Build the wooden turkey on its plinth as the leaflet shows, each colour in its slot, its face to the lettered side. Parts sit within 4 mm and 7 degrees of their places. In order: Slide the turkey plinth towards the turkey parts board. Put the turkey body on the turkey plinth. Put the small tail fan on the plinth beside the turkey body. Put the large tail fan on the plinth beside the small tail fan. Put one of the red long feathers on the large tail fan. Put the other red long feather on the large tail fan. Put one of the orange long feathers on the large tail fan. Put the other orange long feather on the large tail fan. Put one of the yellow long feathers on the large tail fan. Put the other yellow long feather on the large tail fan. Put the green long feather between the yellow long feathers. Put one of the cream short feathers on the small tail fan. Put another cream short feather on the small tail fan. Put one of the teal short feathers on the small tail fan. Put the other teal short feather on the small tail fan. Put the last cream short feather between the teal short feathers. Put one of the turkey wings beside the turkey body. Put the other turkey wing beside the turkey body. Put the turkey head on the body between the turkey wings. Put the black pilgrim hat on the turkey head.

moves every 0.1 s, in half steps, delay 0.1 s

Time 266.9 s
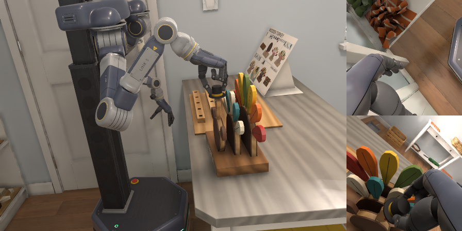C523 R529580472512599499599488505016t515524624i515564626m506545562r490543556l478541551e447590465 L464689666458591506410458512096t515512623i521394624m504394625r487393622l472396602e402596638

hold
R500500500
hold
hold
R498500502
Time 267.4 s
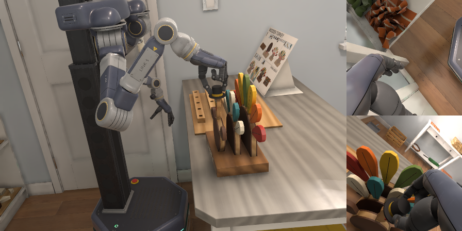C523 R529580472512599499599488505016t515524624i515564626m506545562r490543556l478541551e447590465 L464689666458591506410458512096t515512623i521394624m504394625r487393622l472396602e402596638

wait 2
Rt501507499i501493499
Rt500501500i500499500
Rt500498500i500501500
Rt500497500i500502500
R498496500t500496500i500503500
R498488500t500494500i500509500m500500502r500499502l500499501
